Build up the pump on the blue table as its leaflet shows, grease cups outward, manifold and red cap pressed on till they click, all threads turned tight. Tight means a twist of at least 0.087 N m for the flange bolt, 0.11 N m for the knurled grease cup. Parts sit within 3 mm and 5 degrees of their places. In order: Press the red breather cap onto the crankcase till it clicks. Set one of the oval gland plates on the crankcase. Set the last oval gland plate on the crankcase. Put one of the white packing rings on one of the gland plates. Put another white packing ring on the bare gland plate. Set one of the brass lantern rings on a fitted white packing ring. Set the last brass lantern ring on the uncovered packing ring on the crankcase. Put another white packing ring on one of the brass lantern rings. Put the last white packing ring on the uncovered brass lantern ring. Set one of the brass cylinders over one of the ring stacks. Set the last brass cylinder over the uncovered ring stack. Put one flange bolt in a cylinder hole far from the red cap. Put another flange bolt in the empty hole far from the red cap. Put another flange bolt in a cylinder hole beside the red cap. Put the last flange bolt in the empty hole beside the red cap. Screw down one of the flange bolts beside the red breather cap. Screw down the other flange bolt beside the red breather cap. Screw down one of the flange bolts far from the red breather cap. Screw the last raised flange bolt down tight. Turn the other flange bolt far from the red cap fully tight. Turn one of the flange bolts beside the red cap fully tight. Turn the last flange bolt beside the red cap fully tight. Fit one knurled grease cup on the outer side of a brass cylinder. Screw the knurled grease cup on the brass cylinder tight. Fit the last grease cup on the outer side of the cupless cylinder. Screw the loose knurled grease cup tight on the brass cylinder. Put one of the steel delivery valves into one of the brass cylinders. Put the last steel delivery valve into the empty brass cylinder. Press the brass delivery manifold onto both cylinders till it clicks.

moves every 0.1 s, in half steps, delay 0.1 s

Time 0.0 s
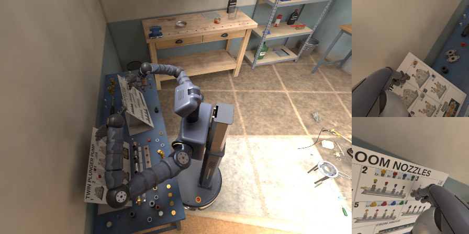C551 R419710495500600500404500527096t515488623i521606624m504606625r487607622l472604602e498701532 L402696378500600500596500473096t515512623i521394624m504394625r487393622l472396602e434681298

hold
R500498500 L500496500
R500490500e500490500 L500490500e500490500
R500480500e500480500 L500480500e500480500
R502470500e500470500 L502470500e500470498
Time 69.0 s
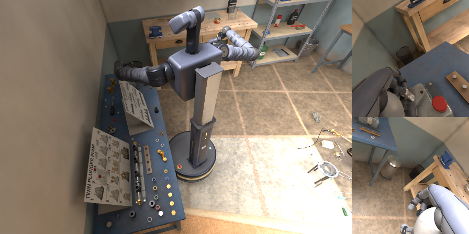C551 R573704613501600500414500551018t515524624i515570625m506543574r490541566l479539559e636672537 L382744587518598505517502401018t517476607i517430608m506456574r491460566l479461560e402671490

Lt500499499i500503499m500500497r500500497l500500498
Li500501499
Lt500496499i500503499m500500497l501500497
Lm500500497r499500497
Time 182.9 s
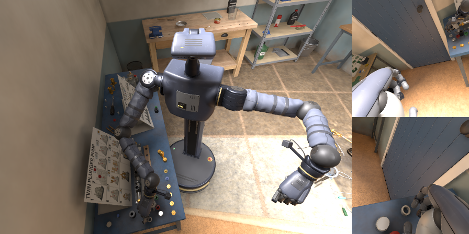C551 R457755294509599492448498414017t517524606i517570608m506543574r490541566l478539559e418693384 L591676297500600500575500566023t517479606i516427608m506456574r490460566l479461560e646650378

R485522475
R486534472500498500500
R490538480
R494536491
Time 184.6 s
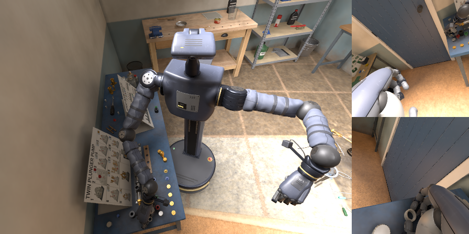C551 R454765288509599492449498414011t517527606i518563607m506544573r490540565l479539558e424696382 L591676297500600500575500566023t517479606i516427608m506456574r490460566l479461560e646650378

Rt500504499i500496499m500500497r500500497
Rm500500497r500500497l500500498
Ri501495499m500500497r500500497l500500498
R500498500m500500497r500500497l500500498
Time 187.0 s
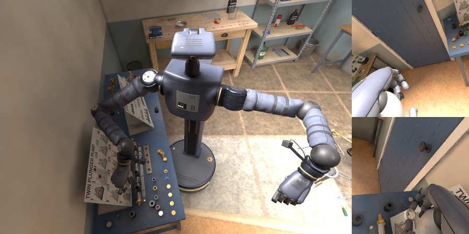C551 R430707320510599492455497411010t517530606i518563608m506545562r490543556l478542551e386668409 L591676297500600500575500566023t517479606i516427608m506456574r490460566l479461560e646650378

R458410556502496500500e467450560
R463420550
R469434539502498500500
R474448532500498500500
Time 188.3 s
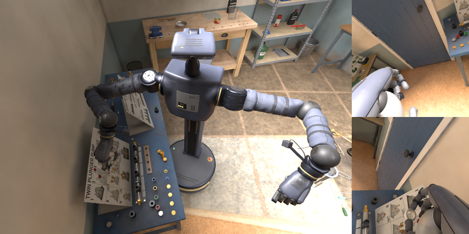C551 R419684335510599493457498410010t517530606i518563608m506545562r490543556l478542551e379656427 L591676297500600500575500566023t517479606i516427608m506456574r490460566l479461560e646650379

B478500491
B470500489
B462500486
Rt501503499 B456501483
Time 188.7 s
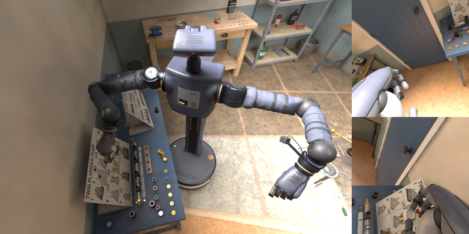C551 R420684348510599493455498411010t517530606i518563608m506545562r490543556l478542551e383656442 L591676305500600500577500564023t517479606i516427608m506456574r490460566l479461560e649650386

B450501479
B445501478
B439501477
L500498502 B435501474
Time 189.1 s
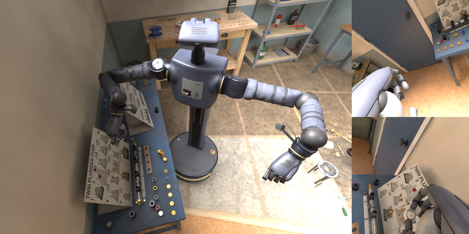C551 R423684374509599492449498414010t518529607i518563608m506545562r490543556l478542551e393656473 L591676321500600500581500559023t517479606i516427608m506456574r490460566l479461560e654650399

B432502472
B430502471
B428502471
R500500500 B427502472
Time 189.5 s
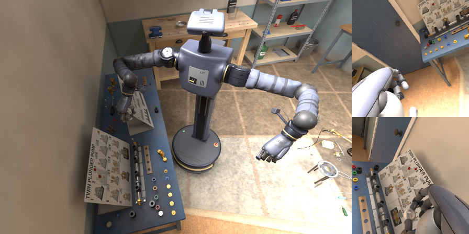C551 R429684410508599491442497418010t518529607i518563608m506545562r490543556l478542551e408656511 L592676343500600500585500552023t517479606i516427608m506456574r490460566l479461560e661650415

B426502471
B427502471
B429502472
B432502473
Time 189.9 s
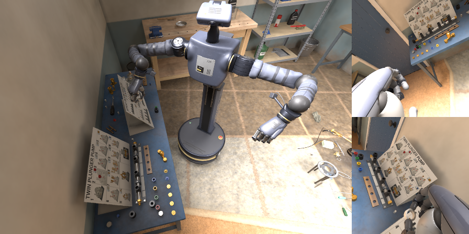C551 R439684447507599490435497424010t518529607i518563608m506545562r490543556l478542551e427656549 L596676366500600500589500545023t517479606i516427608m506456574r490460566l479461560e671650432

B435502475
L500502498 B440502476
B444501478
B450501481
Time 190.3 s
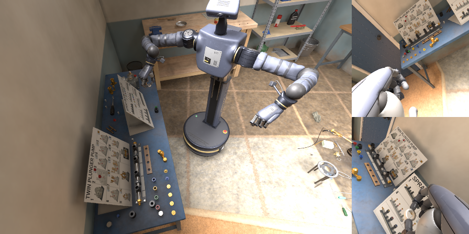C551 R450684478507599490430497429010t518529607i518563608m506545562r490543556l478542551e445656580 L600676385500600500593500538023t517479606i516427608m506456574r490460566l479461560e680650445

B456501482
R499502496 L500502498 B462501485
L499502496 B469501489
B477500492
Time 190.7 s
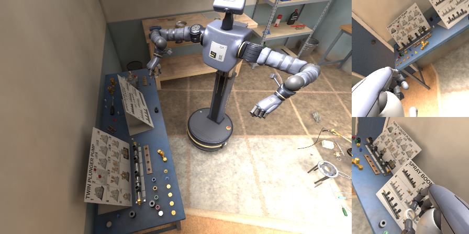C551 R460684498506599489426497433010t518529607i518563608m506545562r490543556l478542551e458656599 L605676398500600500594500533023t517479606i516427608m506456574r490460566l479461560e686650453

B485500495
B493500497
B501500495
B510500490
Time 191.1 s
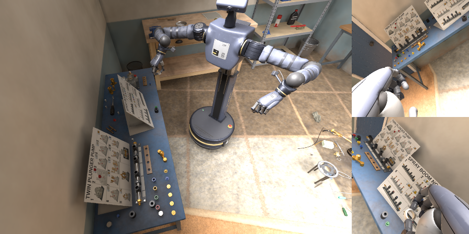C551 R463684504506599489426497433010t518529607i518563608m506545562r490543556l478542551e461656602 L607676402500600500595500532023t517479606i516427608m506456574r490460566l479461560e688650455

B520500482
B530500474
R493502497 L491502496 B539499466
B546498460
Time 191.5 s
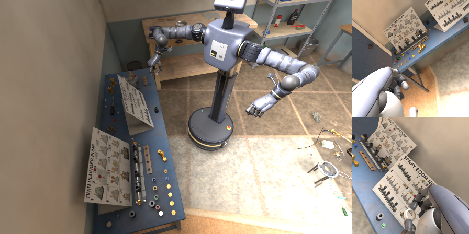C551 R454684504505599489422497437010t518529607i518563608m506545562r490543556l478542551e456656602 L593676395499600500596501527023t517479606i516427608m506456574r490460566l479461560e673650441

B553498456
R496502501500500498500 B559498453
B564497449
R498502500 B568496445
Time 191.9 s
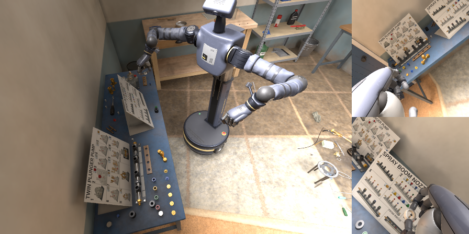C551 R431684506504599488415498448010t518529607i518563608m506545562r490543556l478542551e446656604 L554676380500600500599500514023t517479606i516427608m506456574r490460566l479461560e639650414

B570496444
R496502503 B571496444
B571496444
B569496446
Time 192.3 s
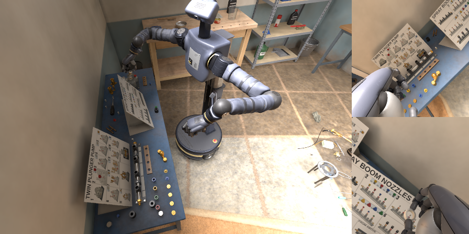C551 R403684514503599488407498463010t518529607i518563608m506545562r490543556l478542551e434656609 L502676369500600500600500497023t517479606i516427608m506456574r490460566l479461560e592650388

B566496449
B562497453
B556497457
B549498462
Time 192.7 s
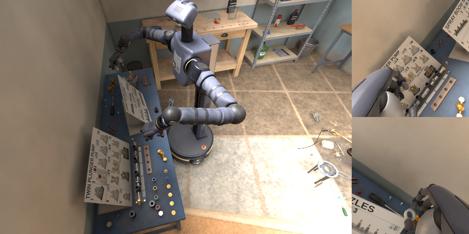C551 R378684525501599487403498477010t518529607i518563608m506545562r490543556l478542551e424656613 L454676366500600500598500482023t517479606i516427608m506456574r490460566l479461560e548650372

R504498501 B542498468
B534499475
B524499481
R504498499 L508498500 B515499489
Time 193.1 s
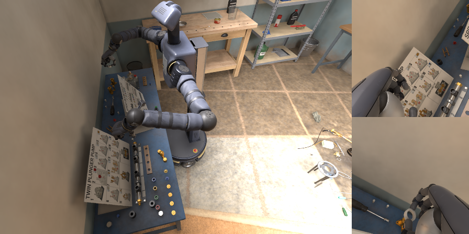C551 R363684534500599487401498487010t518529607i518563608m506545562r490543556l478542551e418656617 L425676368500600500596500473023t517479606i516427608m506456574r490460566l479461560e522650366

R506496499
hold
hold
hold
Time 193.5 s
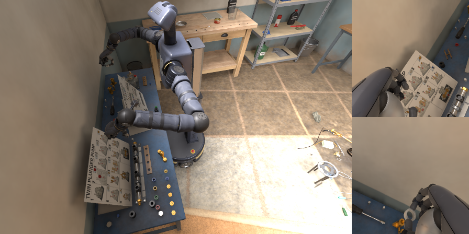C551 R362684534499599487401498488010t518529607i518563608m506545562r490543556l478542551e417656616 L422676368500600500596500472023t517479606i516427608m506456574r490460566l479461560e520650366

hold
hold
R500500500
hold
